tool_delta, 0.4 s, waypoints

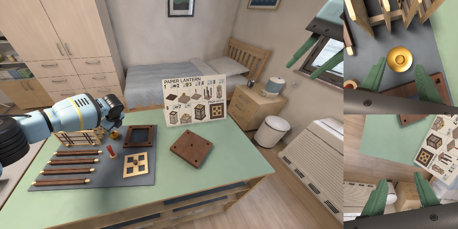R 317 114 301, 0 94 33, -73 -23 65, 44. L -320 511 462, -34 92 18, 45 0 89, 48. Base. Camera 607, 0 66 75, 100 0 0

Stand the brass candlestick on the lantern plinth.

R500500499 L496498534499500500500 B500500500
